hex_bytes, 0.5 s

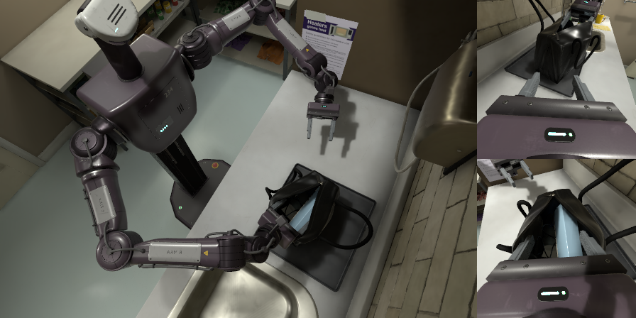R 78 840 218, 61 53 59, 69 0 -72, 93. L 196 851 501, -18 34 -92, -98 1 19, 66. Base. Camera 1907, -11 89 45, 99 12 0

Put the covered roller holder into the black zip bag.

8377FB6737E97DC80747280080080080080080065D800800800
